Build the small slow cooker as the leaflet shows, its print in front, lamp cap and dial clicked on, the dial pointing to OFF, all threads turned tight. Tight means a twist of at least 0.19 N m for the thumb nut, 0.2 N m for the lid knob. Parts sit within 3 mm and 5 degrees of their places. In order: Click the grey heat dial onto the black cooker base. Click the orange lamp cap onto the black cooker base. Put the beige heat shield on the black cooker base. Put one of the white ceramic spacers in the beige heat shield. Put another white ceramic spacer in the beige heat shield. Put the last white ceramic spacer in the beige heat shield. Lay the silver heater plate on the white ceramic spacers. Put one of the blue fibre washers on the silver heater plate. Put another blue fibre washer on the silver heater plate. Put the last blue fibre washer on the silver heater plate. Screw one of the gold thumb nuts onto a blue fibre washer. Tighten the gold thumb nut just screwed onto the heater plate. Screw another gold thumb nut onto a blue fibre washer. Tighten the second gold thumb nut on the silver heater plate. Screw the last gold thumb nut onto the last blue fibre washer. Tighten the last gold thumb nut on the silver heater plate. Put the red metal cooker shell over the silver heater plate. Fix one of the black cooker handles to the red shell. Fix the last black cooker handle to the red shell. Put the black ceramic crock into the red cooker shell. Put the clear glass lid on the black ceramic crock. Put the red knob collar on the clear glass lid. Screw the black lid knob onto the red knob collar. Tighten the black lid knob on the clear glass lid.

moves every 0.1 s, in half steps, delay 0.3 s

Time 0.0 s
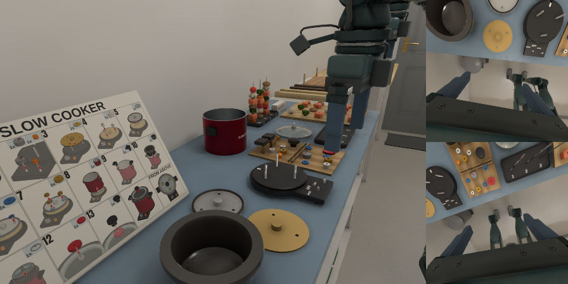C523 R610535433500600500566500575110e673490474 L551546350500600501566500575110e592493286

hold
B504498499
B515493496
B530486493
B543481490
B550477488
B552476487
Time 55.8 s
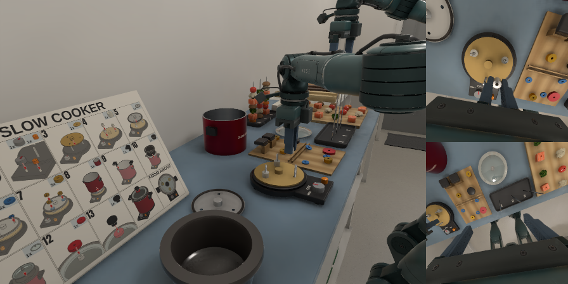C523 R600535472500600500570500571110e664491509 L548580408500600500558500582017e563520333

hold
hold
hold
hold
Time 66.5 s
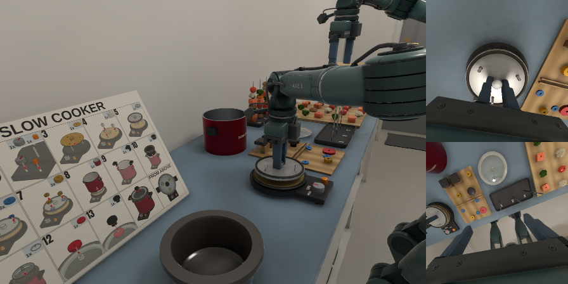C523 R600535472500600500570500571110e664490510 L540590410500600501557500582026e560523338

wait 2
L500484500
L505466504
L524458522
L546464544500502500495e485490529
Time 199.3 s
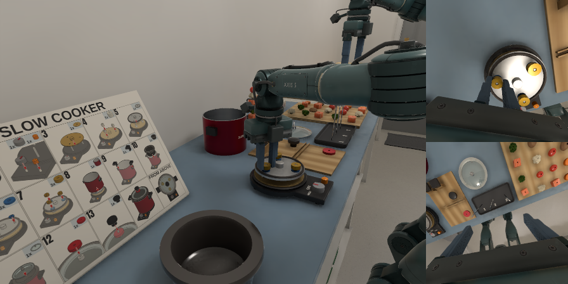C523 R617535490499600500570500571110e684492522 L530588405498600501600502499023e561522336

L500508500497622499500
L500508500497624499500
L500508500497624499500e498494501
L500508500497624499500
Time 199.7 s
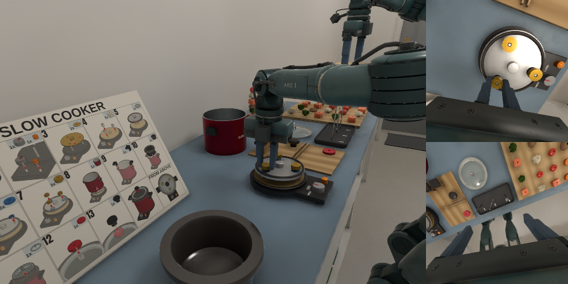C523 R617535490499600500570500571110e684493522 L530588405498600501562502422023e561523336

L500508500497624499500
L500508500497616499500
L500508500499574498500
L500508500499530498500
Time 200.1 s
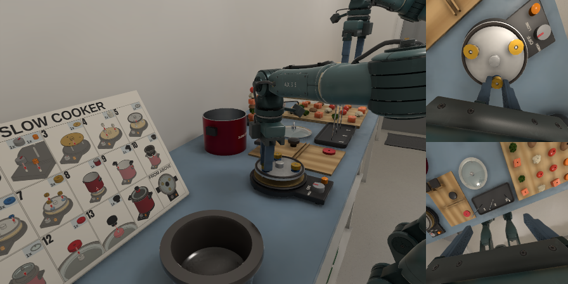C523 R617535490499600500570500571110e684492522 L530588405498600501489500401023e561522336

hold
hold
L500504500500502500510
L500500500500502500509
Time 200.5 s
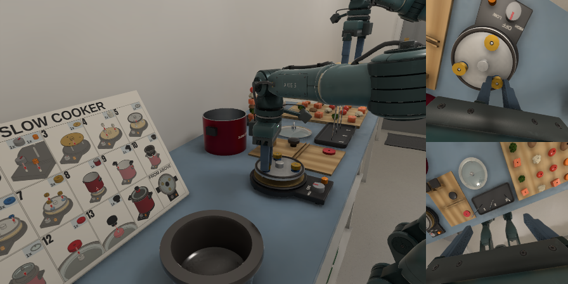C523 R617535490499600500570500571110e684492522 L530588405498600501459500409023e561522336

hold
hold
hold
hold
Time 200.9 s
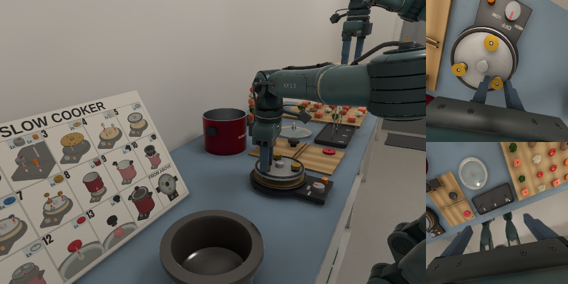C523 R617535490500600500570500571110e684493522 L530588405498600501458500409032e561522336

L500482500
L499460506
L492438524500496500500
L483430547499488498488
L474442574499472498500e468484571
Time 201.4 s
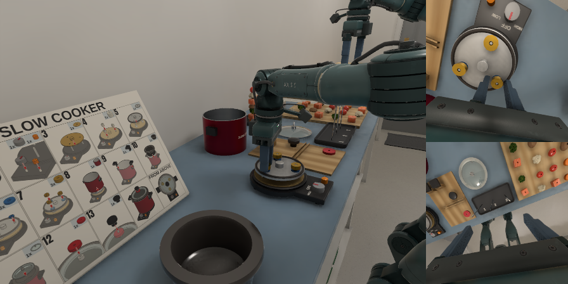C523 R617535490500600500570500571110e684492522 L530585405498600501458500409032e561521336

L468464590498460501500
L464478599498456501500
L463486601500458500500
L462488603501460502500
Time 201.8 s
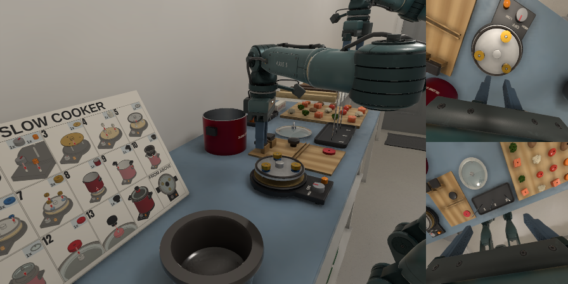C523 R617535490500600500570500571110e684493522 L526573417499600500471500404020e555519350

L462490603501460502500
L464490599501460502500
L466490594501462502500
L471490573501472502500
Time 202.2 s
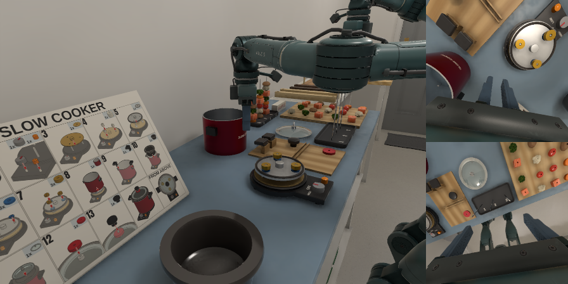C523 R617535490500600500570500571110e684493522 L518570441500600500505500400020e552519374

L482494550501480502500
L489498524
hold
hold
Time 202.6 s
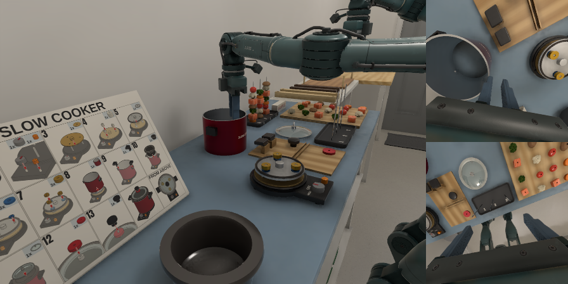C523 R617535490500600500570500571110e684493522 L513568456501600500525499403020e556517395

hold
L499514498
L500526500502500499500e496508493
L500538500e498508494
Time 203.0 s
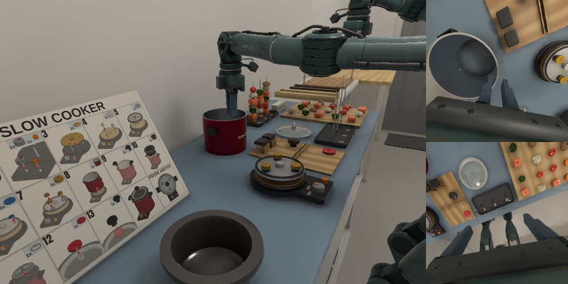C523 R617535490500600500570500571110e684493522 L512568458500600500527500404020e556517397

L500540500e501512494
L500538500e500516500
L500528500e502518499
L500516500e502512499
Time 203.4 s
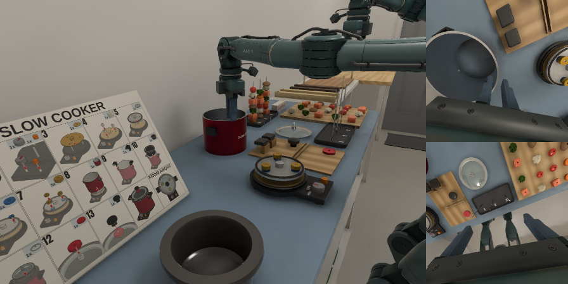C523 R617535490500600500570500571110e684493522 L512574458501600501527501404020e556519396

Le500502500
hold
L500498500500500500480
L500498500
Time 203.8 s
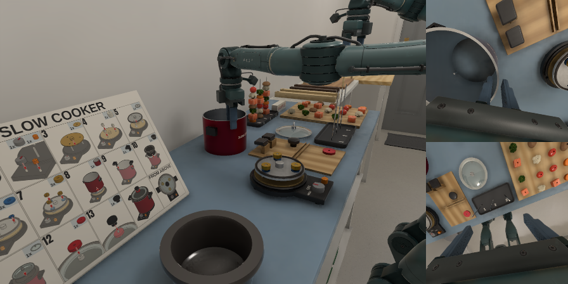C523 R617535490499600500570500571110e684493522 L512579458501600501527501404020e556522396

hold
hold
hold
hold
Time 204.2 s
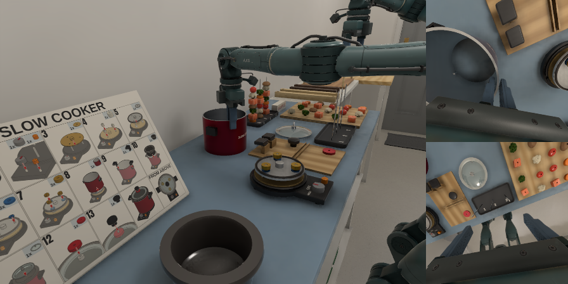C523 R617535490499600500570500571110e684493522 L512579458501600501527501404004e556522396

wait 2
L500482500
L502460496500500500500
L508428487
L516410470
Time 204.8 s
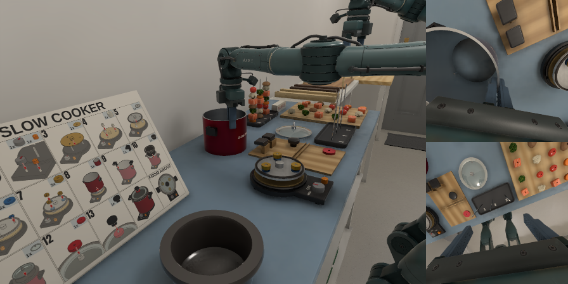C523 R617535490500600500570500571110e684493522 L512578457501600500527500404004e556521396

L528414448
L537432428
L544452414e491484387
L547466407e499488384
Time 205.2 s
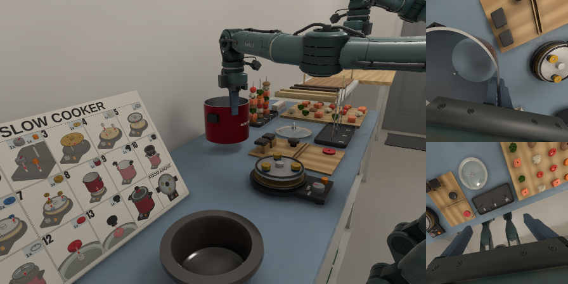C523 R617535490500600500570500571110e684493522 L516562451500600500527500404004e553515386

L549482403
L549492403501502497500
L551498402
L551500402
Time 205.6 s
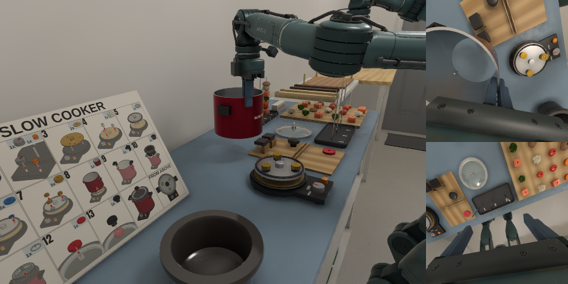C523 R617535490500600500570500571110e684492522 L525554432499600501527501404004e553513363

L551500402
L551500402
L550500405
L547502410502502499500
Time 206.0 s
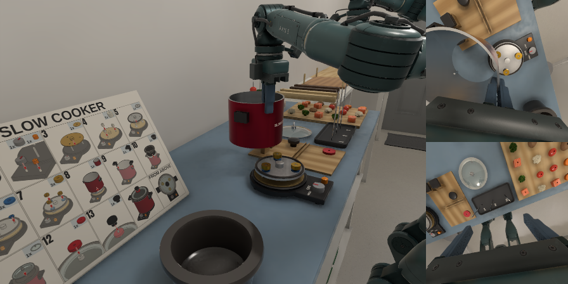C523 R617535490500600500570500571110e684493522 L535554412500600500527500404004e558515341

L534510435
L521518463
L509514485500500500500
hold
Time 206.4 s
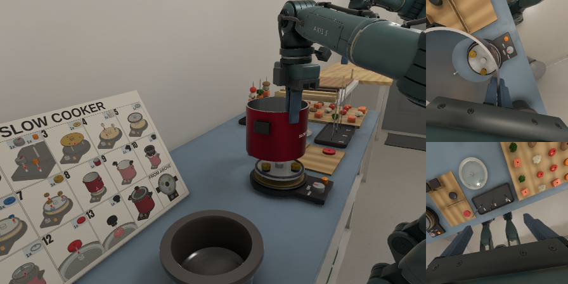C523 R617535490500600500570500571110e684493522 L544555393500600500526500403004e569517324

hold
L497510499503500501500
L497522499504500502500
L499538498
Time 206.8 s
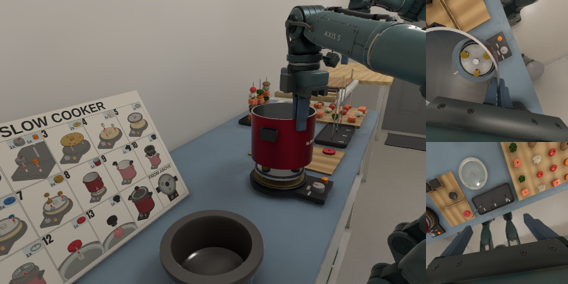C523 R617535490500600500570500571110e684492522 L545557391500600500526500403004e570517322

L500546500
L500546500
L500538500
L500526500
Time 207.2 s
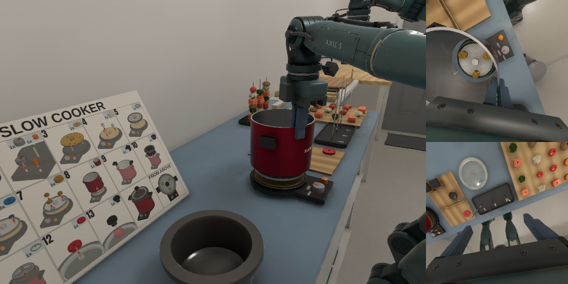C523 R617535490500600500570500571110e684492522 L545564391499600501526501403004e572518320

L500518500
L498514501
L500512500
L501506502
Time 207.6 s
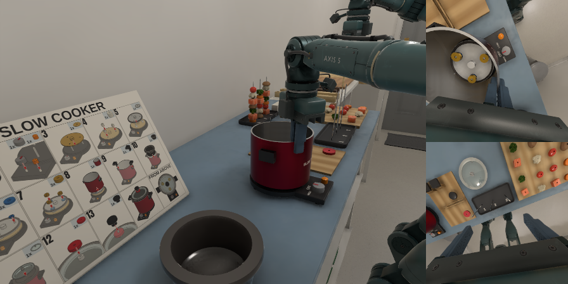C523 R617535490500600500570500571110e684492522 L545571391499600501526501403004e572518320

hold
hold
L500500500
L500502500500500500516
hold
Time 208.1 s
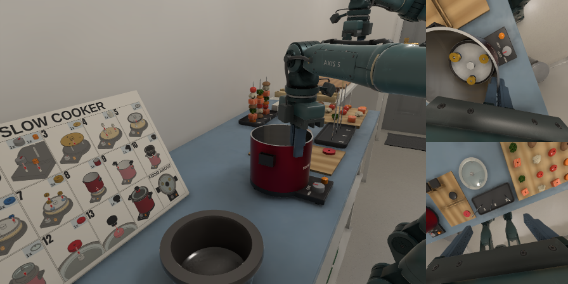C523 R617535490500600500570500571110e684492522 L545573391499600501526501403004e572518320

hold
hold
hold
hold
L500480500
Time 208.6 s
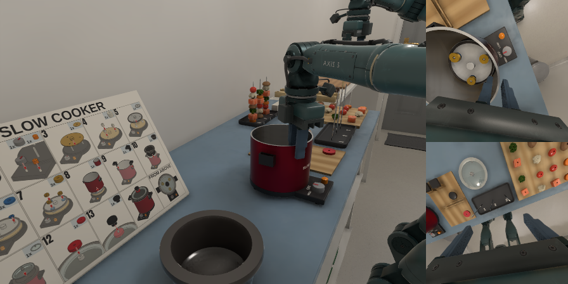C523 R617535490500600500570500571110e684492522 L545573391499600501526501403020e572518320

L499458503
L500434522502504499500
L499424546500510500525
Re500502500 L499442579499526498500e447488573
L498472611498540497500
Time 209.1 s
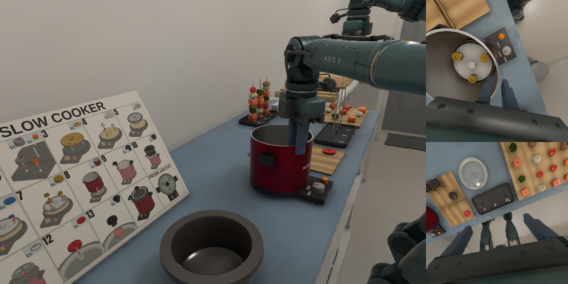C523 R617535490500600500570500571110e684492522 L545567392499600501525501403020e571518322

L498490625499544498500
L499498627501542497500
L499500627501542497500
L499500627499542498500
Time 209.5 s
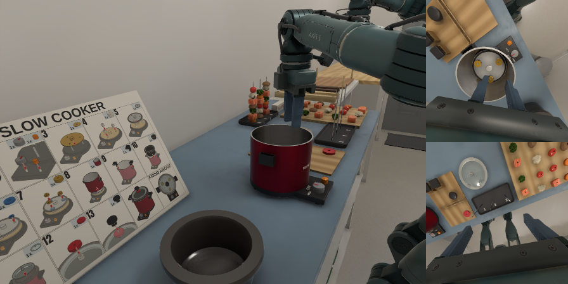C523 R617535490500600500570500571110e684493522 L545557414501600500500500400045e559515341

L497500628499542498500e484490625
L496504626501542497500e495490628
L497516624502544499500e505496625
L498536614500544500500
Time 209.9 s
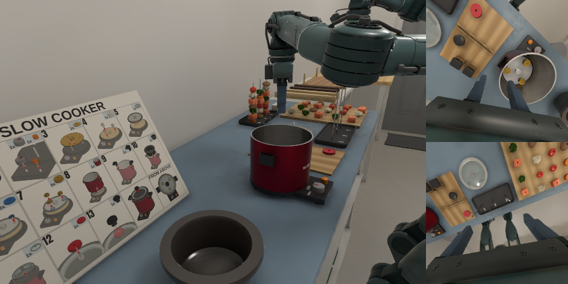C523 R617535490500600500570500571110e684493522 L545557441504600499470500405045e552514368

L498562592500534500500
L498588566500520500500
L496600538501510502500
L496600519
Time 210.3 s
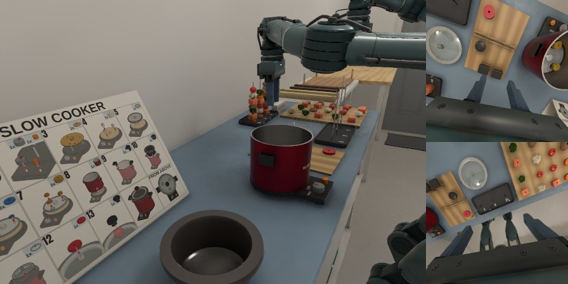C523 R617535490500600500570500571110e684493522 L545562463505600497445500416045e555515392

L495580508
L497554502
L500526500e500502500
Le499494498
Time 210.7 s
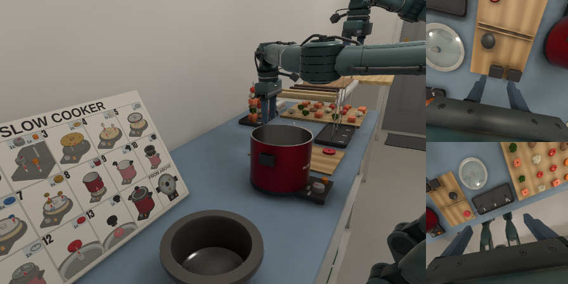C523 R617535490500600500570500571110e684493522 L545583470504600497440500420045e557525398

hold
L499500498
hold
hold
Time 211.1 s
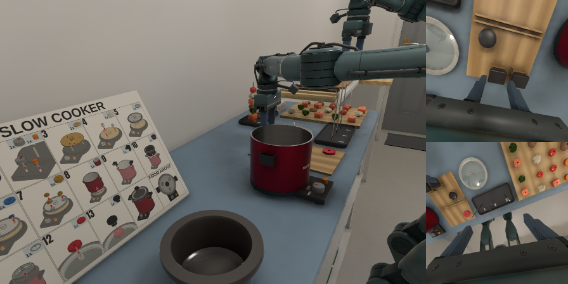C523 R617535490500600500570500571110e684493522 L545587471504600497440500420045e557525398

L500508500
L500516500
L501526502
L501528502
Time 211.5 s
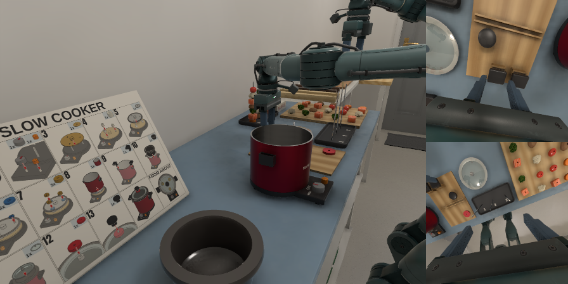C523 R617535490500600500570500571110e684493522 L545587470504600497440500420045e557525398

L500526500
L500518500
L500510500
L500502500
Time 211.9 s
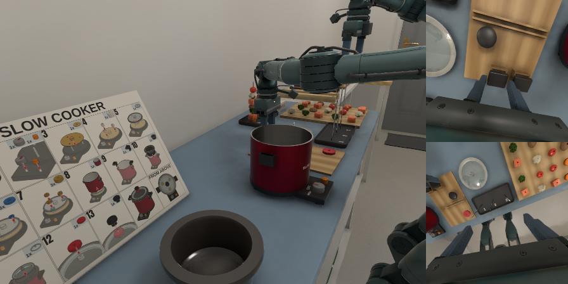C523 R617535490500600500570500571110e684493522 L545592471504600497440500420045e557528399

hold
L500498500499500498460
L500500500499500498460
L500500500500500500460
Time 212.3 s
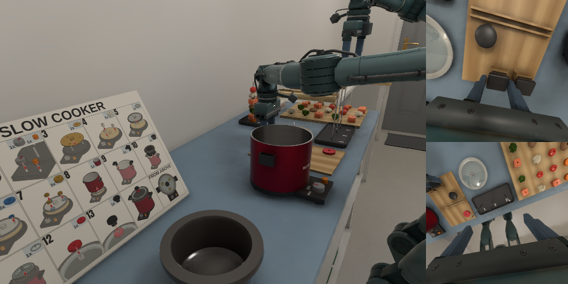C523 R617535490500600500570500571110e684493522 L545594471504600497440500420045e557529399

L500500500500500500490
L500500500500500500490
L500500500500500500490
hold
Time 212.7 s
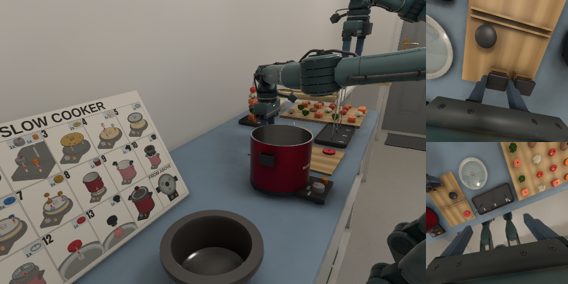C523 R617535490500600500570500571110e684493522 L545594470505600497440500420041e558529399

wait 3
L500498500503500505500
L502496499507500510500
L502488499
L500480500
L500474500
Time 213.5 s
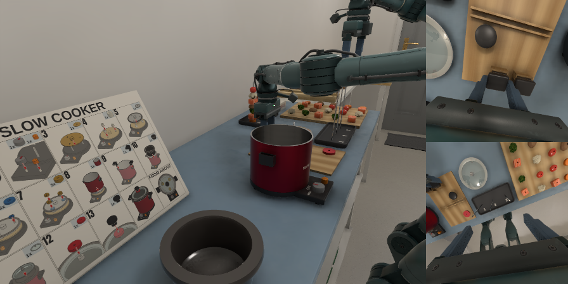C523 R617535490500600500570500571110e684493522 L545594470502600498440500420041e557528397

L500472500
L500472500
L500476500
hold
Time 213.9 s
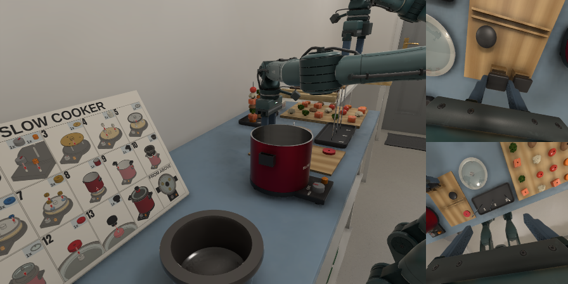C523 R617535490500600500570500571110e684493522 L545589470500600500440500420041e556526396

L500496500
hold
hold
L500480500
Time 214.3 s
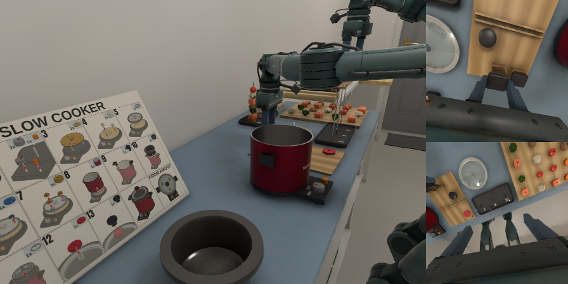C523 R617535490500600500570500571110e684493522 L545585470500600500440500420041e556525396

L500456500
L498422494
Re501500502 L498396487502498499500e495450484
L495384467502488499500e491444468
L491388446500474500500e490450452
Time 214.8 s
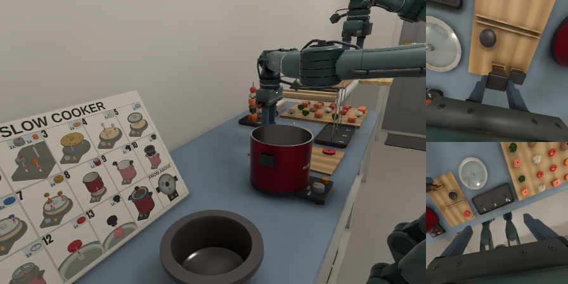C523 R617535490500600500570500571110e684493522 L545579470500600500440500420041e556521395

L484418417500448500500e487466432
L479454394499428498500e488484408
L475484380499424498500
L475504373499428498500
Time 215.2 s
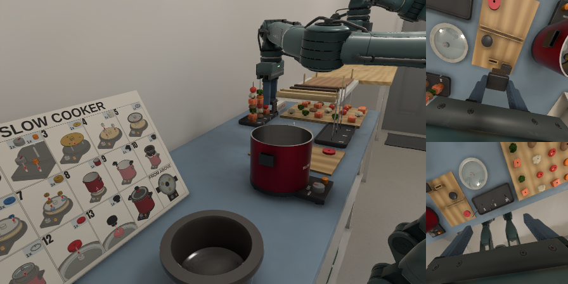C523 R617535490499600500570500571110e684493522 L543556462500600501452501412041e553511385

L475514373499432498500
L474514376500432500500
L475512378498426501500
L475512378497418499500
